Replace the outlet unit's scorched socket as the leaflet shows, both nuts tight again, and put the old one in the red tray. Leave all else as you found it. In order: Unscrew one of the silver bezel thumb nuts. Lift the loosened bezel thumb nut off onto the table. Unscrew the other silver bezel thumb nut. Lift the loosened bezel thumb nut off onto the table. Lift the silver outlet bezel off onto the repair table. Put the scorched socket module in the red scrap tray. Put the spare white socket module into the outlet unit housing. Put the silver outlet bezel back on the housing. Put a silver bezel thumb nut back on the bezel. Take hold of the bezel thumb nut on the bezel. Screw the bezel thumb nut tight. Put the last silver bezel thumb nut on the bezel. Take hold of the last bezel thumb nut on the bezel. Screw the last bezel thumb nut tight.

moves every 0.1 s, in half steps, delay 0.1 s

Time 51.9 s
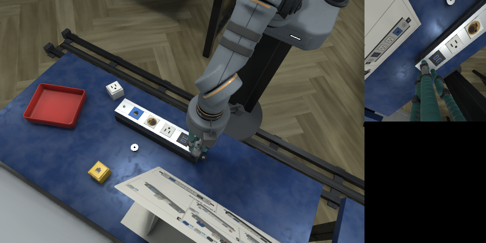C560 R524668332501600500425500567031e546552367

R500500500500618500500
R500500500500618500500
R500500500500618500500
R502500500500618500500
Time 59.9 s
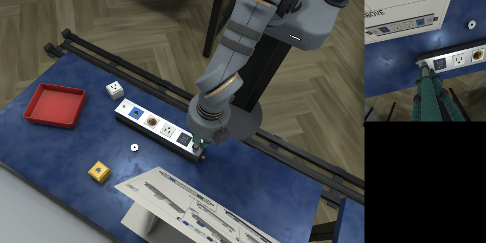C560 R524668332500600500403500478022e544551368

R500496500500382502500
R500496500500382502500
R500496500500382502500
R502496500500382502500
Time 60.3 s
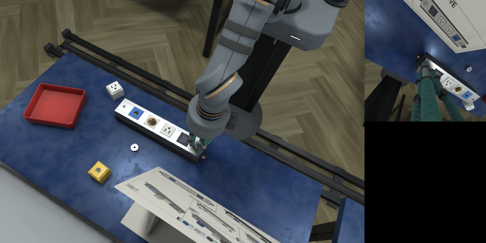C560 R524667332500600500457500410022e543551369

R502496500500382502500
R500496500500382502500
R500500500500392500500
R500502500500432500500
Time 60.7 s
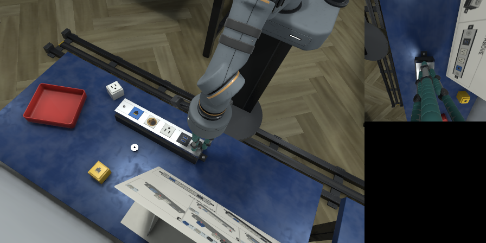C560 R524667331499600500543500410022e542552370

hold
hold
R500500500
R500496500
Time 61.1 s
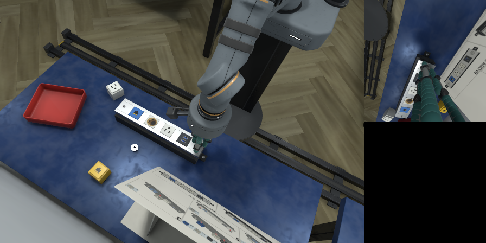C560 R524667331500600500560500420022e542552370

R500480500500514500500
R504462497500532500500
R520458478500556498500
R534470458500578498500
